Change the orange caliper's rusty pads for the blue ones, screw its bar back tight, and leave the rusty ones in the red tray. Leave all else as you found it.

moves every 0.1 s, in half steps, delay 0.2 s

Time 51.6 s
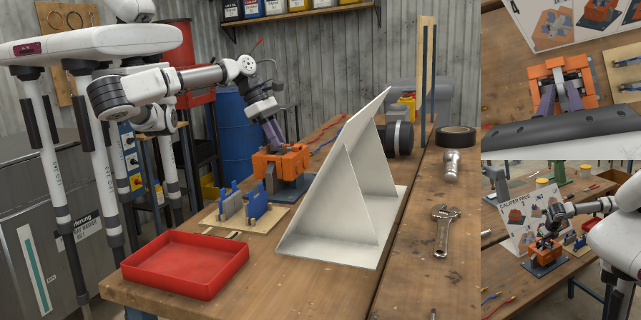C516 R520568514535591479451499413024e422520480

hold
hold
hold
hold
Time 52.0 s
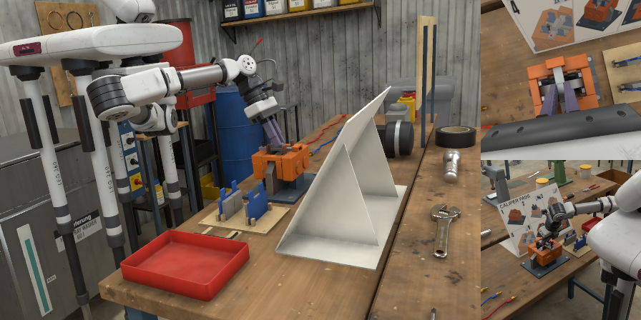C516 R520568514535591479451499413013e422520480

hold
R500498500502500504500
R500498502504502506500
R498496504505502508500
R494496506505500508500
R492496505503500508500
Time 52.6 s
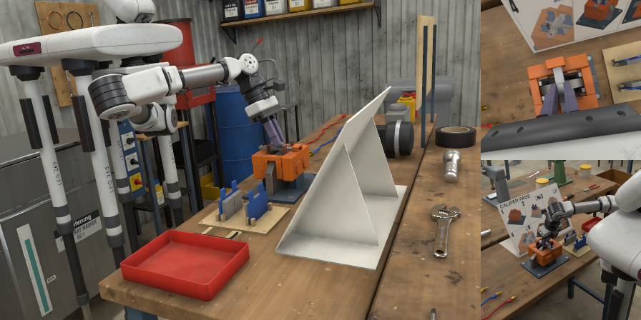C516 R520568515532593481450499413013e423519480

R492498505502500506500
R492498503
R494498504
R496496502
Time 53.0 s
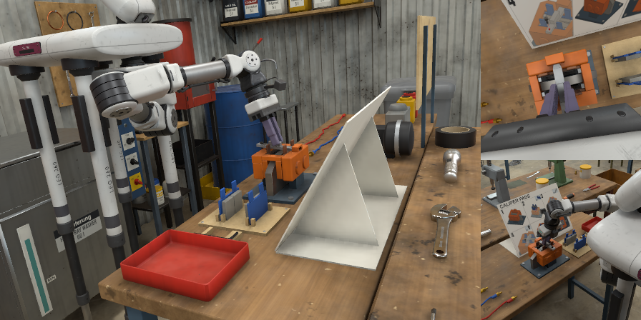C516 R519567515528594482450499413013e424518481

R498482502
R500454500
R507432513e516486503
R521432540500500498500e550496500
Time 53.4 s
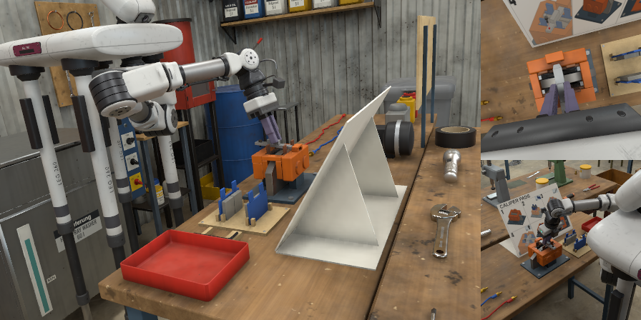C516 R518561516528594482450499413013e424516481

R539450567498500496500e576486506
R552474584496500494500e595480515
R557490594496500494500e609490518
R557500598496500494500e613492524
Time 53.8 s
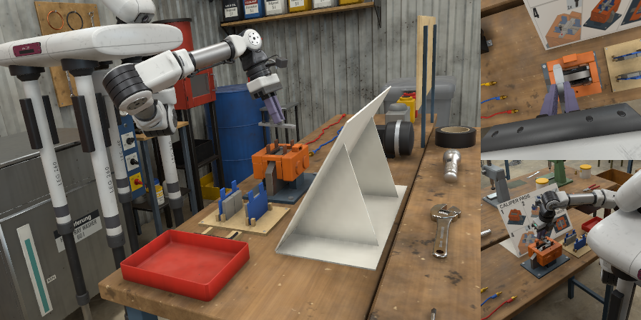C516 R525553527530593481450499413013e437513483

R555512594496500494500e614508526
R550534586496500494500e604520526
R543562569498500494500
R527588542
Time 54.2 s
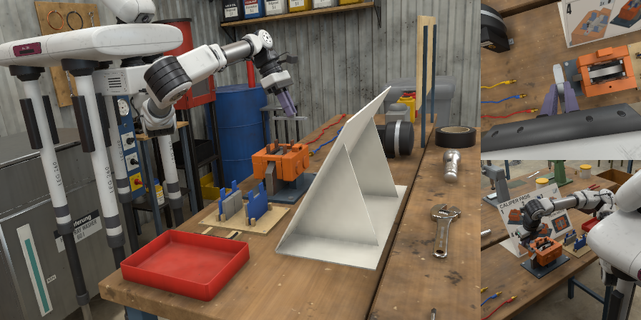C516 R536556547534592479450499413013e461515489

R511604519
R502612504
R500610500
R500598500
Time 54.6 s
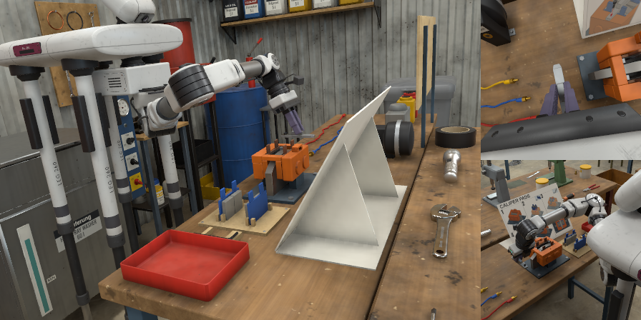C516 R540576552536591478450499413013e469521490

R500580500
R498552500
R498532498
R498524500
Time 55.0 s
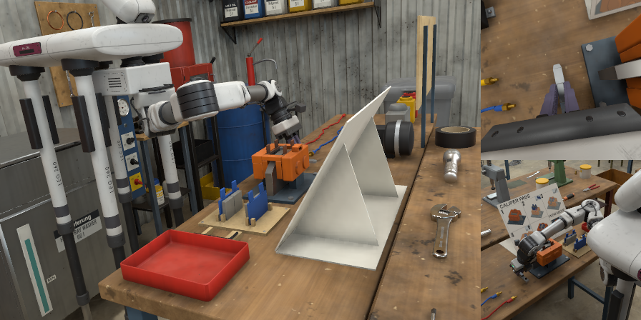C516 R540593552536591479450499413013e471529489

R500518500
R500510500
hold
hold
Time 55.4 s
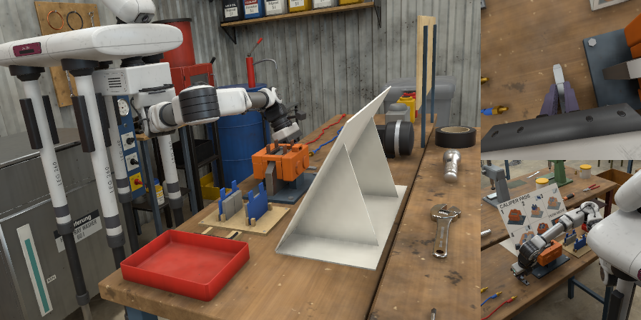C516 R540596552536591479450499413013e472531488

R500500500500500500540
R498500500500500500540
R498500502500500500540
R498494502500500500540
R498468502500500500540
R500434500500500500540
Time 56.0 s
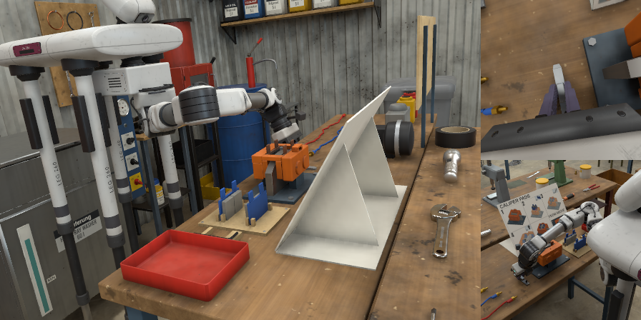C516 R539596553536591479450499413030e472530488

R500406500500500500540
R500390498500500500533e484456505
R495386492e478458502
R486392479
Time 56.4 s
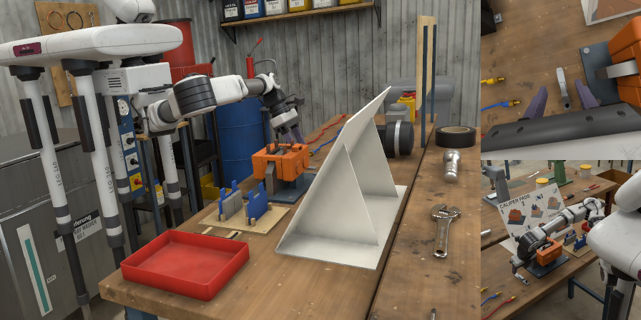C516 R539576552536591479450499413073e469523489

R468420449
R449450424500500502500
R439480407
R435498405502498502500
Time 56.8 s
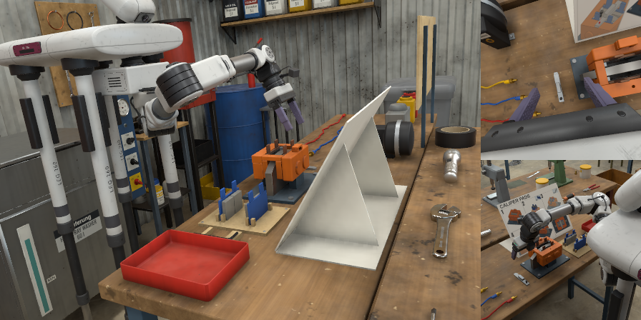C516 R533561543536591479450499413086e456518485

R435506405
R437508409e387550476
R449516428
R467526451
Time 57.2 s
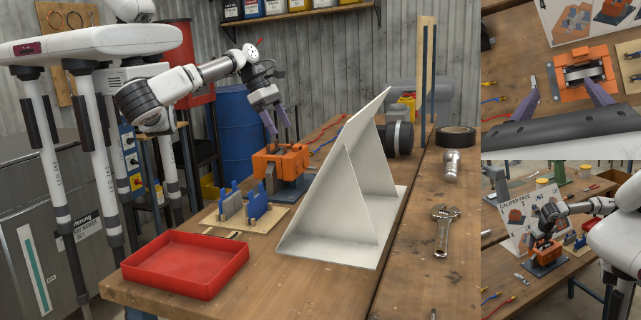C516 R520562524535591480451500413086e432526478

R484538475500500502500
R493542489
R498530498
hold
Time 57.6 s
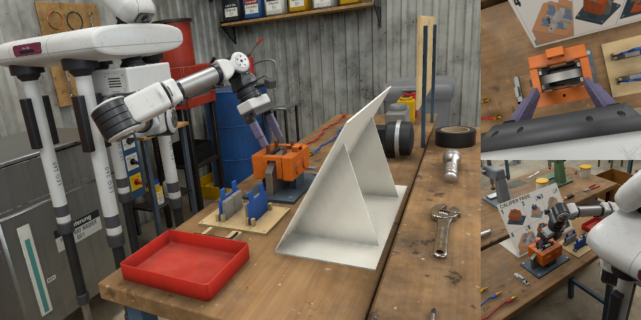C516 R516568517535592481451500413086e423533477

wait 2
R500500500500500500460
R500500500500500500460
R500500500500500500460
R500500500500500500460
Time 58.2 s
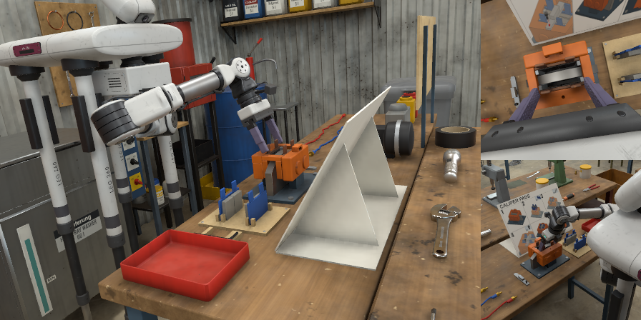C516 R515570517535592480451500413080e423534477

R500500500500500500490
R500500500500500500490
R500486500500500500490
R500460500
R500438500
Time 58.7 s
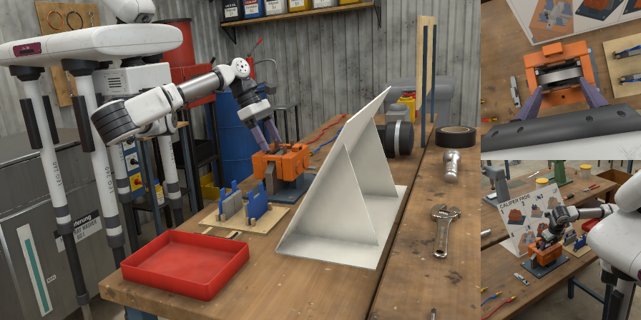C516 R515570517535592481451500413072e423533477

R500428500
R494424494
R487420481
R471436456498500496500
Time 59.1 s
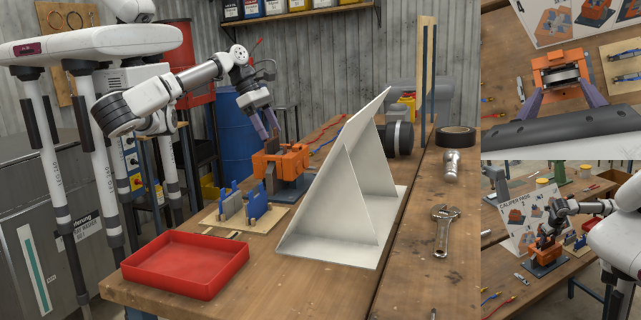C516 R515557517535592480451500413072e424526478

R455466425497500492500e426534501
R443492404495500490500e406558503
R439502399495500492500e403568507
R437502399493502491500
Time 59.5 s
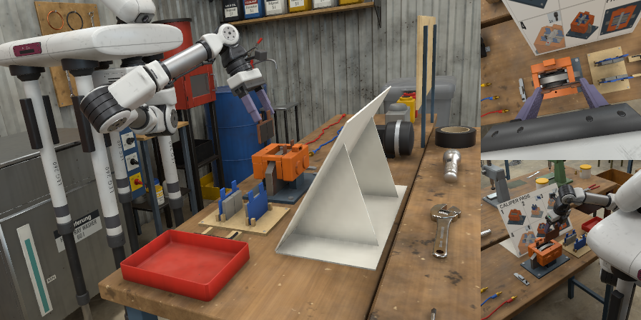C516 R509547506538590479451500413072e410531479

R437502399495502492500
R439502399495500492500
R439502401495500492500
R439504401495502492500
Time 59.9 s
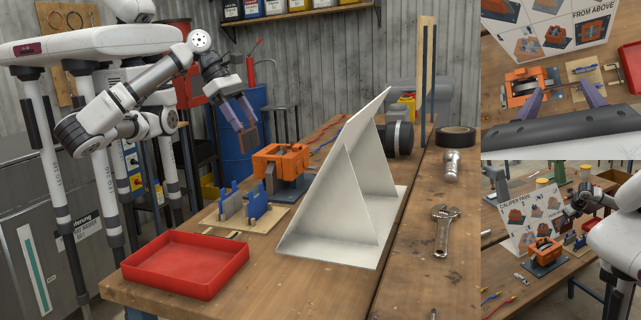C516 R496548485544587476451500413072e393544483

R439506401495502492500
R439514401495500492500
R439522403495500492500
R441530405495500492500
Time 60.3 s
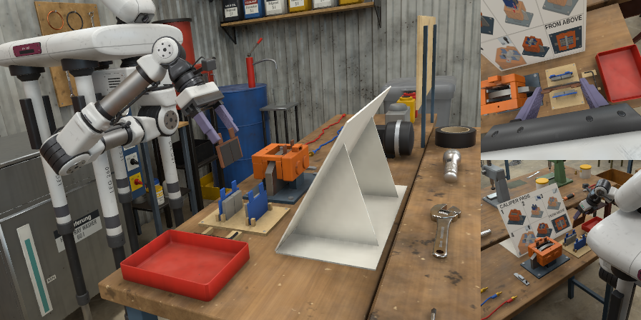C516 R484549464549583473451500413072e382555489

R443540408495502492500
R444546410495502492500
R446550412495500492500
R446552414495500492500
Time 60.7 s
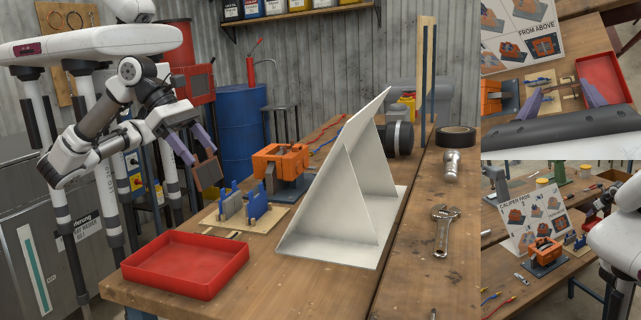C516 R472556445554579470451500413072e376566494

R446552414495500492500
R453546424495502492500
R462536441496502494500
R477522464
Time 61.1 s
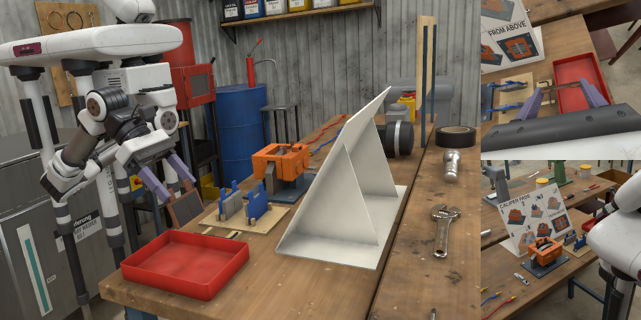C516 R462567427558574468451500413072e374575498

R489506483498500498500
hold
hold
hold
